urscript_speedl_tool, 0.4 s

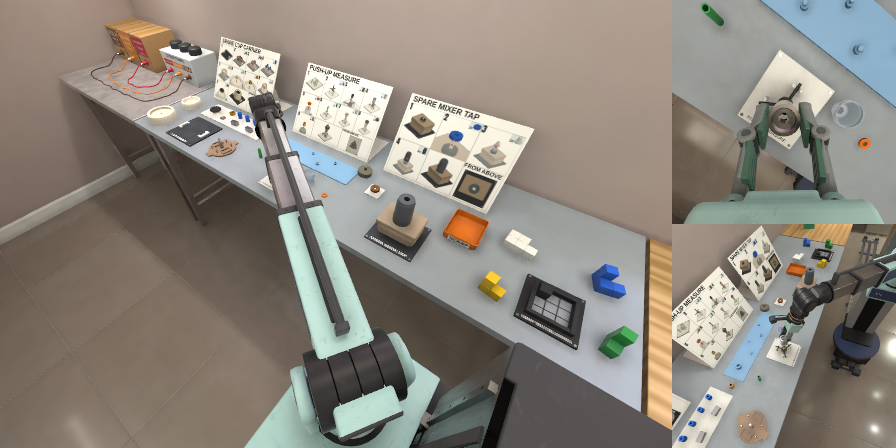R -210 612 879, -1 93 36, 100 0 2, 32. Camera 742, 0 75 66, 100 0 0

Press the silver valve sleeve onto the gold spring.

speedl(in_tool([-0.026, 0.000, 0.067, 0.00, 0.00, 0.00]), a=5)
rq_move(211)
